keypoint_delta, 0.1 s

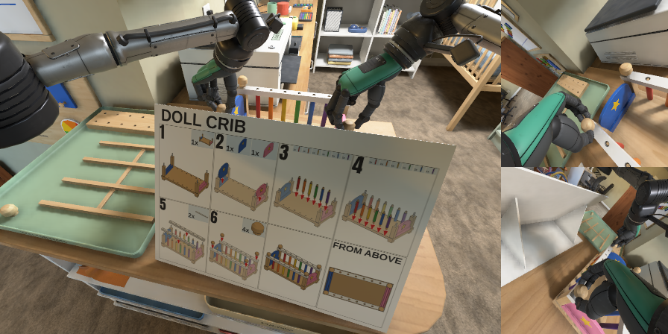R 199 295 412, 0 100 -1, -100 0 -1, 21, tips 15 29 124, 24 65 125, 6 65 124, -10 40 63, -21 40 57. L -79 293 495, 1 100 0, 76 0 -65, 21, tips 15 -29 124, 24 -65 125, 6 -66 125, -10 -40 63, -21 -39 57. Base. Head 11 34. Camera 454, -3 71 70, 100 4 0

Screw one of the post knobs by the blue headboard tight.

R500499499483501489517501512t501515496i499492498m500495498r500500497l501501498 L499498499480501503521501498t501489497i499505499m500503499r500500498l501499498 B500500500
